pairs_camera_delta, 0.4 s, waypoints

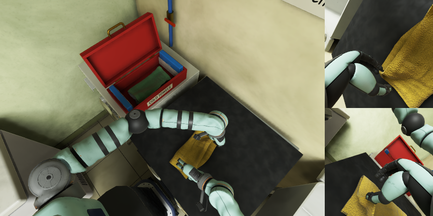R 90 265 732, -22 15 96, -68 -74 -4, 37, tips 13 15 105, 18 64 105, 3 64 106. L 233 141 780, -12 6 99, -73 -68 -4, 37, tips 12 -14 104, 17 -64 105, 4 -64 105. Base. Camera 1693, -7 -43 -90

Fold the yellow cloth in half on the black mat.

R: position x=-25 y=-35 z=-19 rotation rx=-8.8 ry=+8.0 rz=-3.2 grip=+1 thumb thumb_x=+0 thumb_y=+1 thumb_z=+0 index index_x=+0 index_y=+0 index_z=+0 middle middle_x=+0 middle_y=+0 middle_z=+0 | L: position x=-26 y=-35 z=-18 rotation rx=-12.6 ry=+4.6 rz=+0.4 grip=-1 thumb thumb_x=+0 thumb_y=+0 thumb_z=+0 index index_x=+0 index_y=+1 index_z=+0 middle middle_x=+0 middle_y=+0 middle_z=+0 | base forward=+0 left=+0 turn_left=+0.0
